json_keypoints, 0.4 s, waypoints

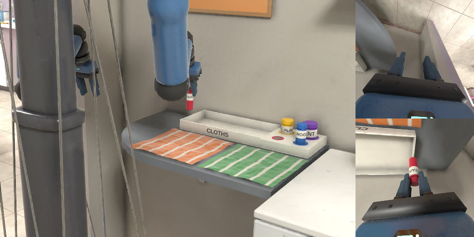R 584 -11 135, 43 8 -90, -16 99 0, 23. L 376 289 135, 31 0 -95, 0 100 0, 48. Base. Camera -963 -854 569, 83 48 -29, 50 -86 1
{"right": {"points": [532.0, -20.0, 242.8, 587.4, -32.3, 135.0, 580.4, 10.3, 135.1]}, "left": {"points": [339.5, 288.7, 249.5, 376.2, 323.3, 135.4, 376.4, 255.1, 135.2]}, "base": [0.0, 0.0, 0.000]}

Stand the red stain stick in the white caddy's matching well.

{"right": {"points": [511.8, -160.8, 242.7, 565.1, -168.5, 135.0, 564.3, -148.4, 135.0]}, "left": {"points": [339.2, 288.5, 249.6, 376.0, 323.2, 135.6, 376.1, 255.0, 135.3]}, "base": [-0.2, -0.1, 0.000]}
